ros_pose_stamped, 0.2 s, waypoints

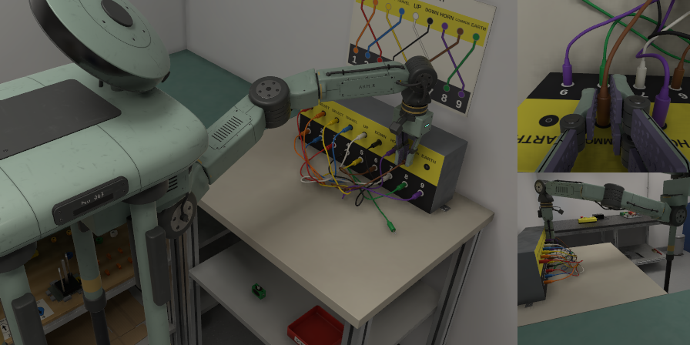R 871 -175 147, 6 0 -100, -1 100 0, 11. Base. Camera -312 -832 997, 57 58 -58, 73 -68 3
pose: {position: {x: 0.8708, y: -0.1752, z: 0.1472}, orientation: {x: -0.007, y: 1.000, z: -0.001, w: 0.028}}
gripper: {position: 0.0113}
base: {forward: 0.0000, left: 0.0000, turn_left: 0.000}

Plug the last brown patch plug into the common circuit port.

pose: {position: {x: 0.8692, y: -0.1755, z: 0.1477}, orientation: {x: -0.008, y: 1.000, z: -0.001, w: 0.026}}
gripper: {position: 0.0214}
base: {forward: -0.0004, left: 0.0001, turn_left: 0.000}
